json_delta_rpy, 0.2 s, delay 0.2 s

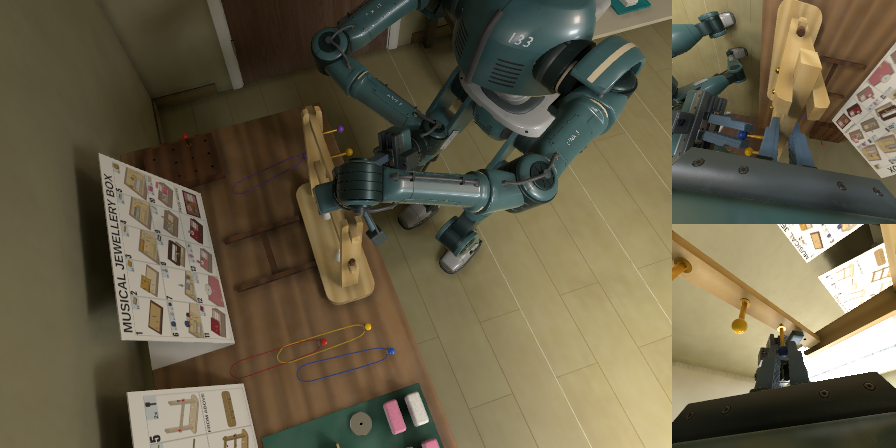R 510 59 326, 96 5 28, 22 52 -83, 12. L 576 72 329, -14 -39 -91, 93 -36 1, 13. Base. Camera 840 409 1097, -26 -35 -90, -78 62 -2

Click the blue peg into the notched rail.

{"right": {"position": {"x": 0.8, "y": -0.8, "z": -0.8}, "grip": 0.00}, "left": {"position": {"x": -1.5, "y": 0.3, "z": -0.1}, "grip": 0.00}}
